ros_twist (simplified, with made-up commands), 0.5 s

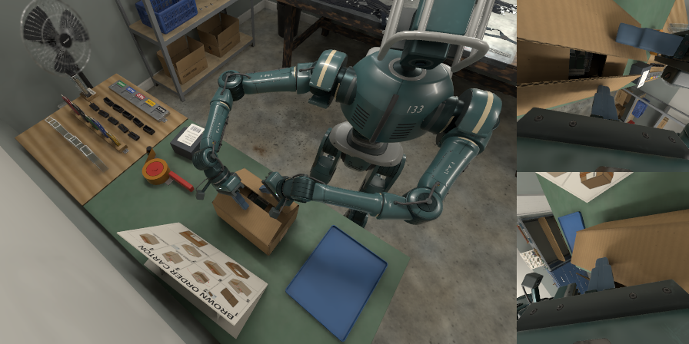R 498 -292 1039, 11 66 -75, -12 -74 -67, 0. L 412 -263 1040, -11 -66 -74, -12 -73 67, 0. Base. Camera 777 -61 1830, -45 -27 -85, -47 88 -3

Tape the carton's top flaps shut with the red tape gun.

right_twist: {linear: {x: 0.067, y: -0.090, z: 0.068}, angular: {x: -0.51, y: -0.10, z: 0.28}}
right_gripper: {position: 0.016}
left_twist: {linear: {x: -0.072, y: 0.012, z: 0.111}, angular: {x: 0.17, y: -0.24, z: -0.16}}
left_gripper: {position: 0.026}
cmd_vel: {linear: {x: 0.000, y: 0.000}, angular: {z: 0.000}}
